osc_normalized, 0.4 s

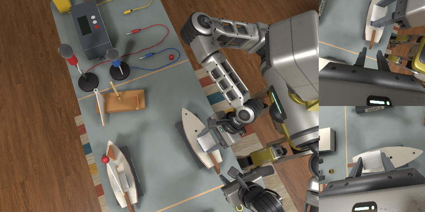R 355 49 125, 57 14 -81, 23 -97 0, 51. L 324 176 157, 12 -49 -86, -97 -23 -1, 30. Base. Camera 513 203 1034, -4 -34 -94, -97 25 -5

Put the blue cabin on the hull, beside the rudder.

[0.003, 0.003, -0.022, 0.000, 0.000, 0.000, 0.25, 0.000, 0.000, 0.000, 0.000, 0.000, 0.000, 0.45, 0.000, 0.000, 0.000]
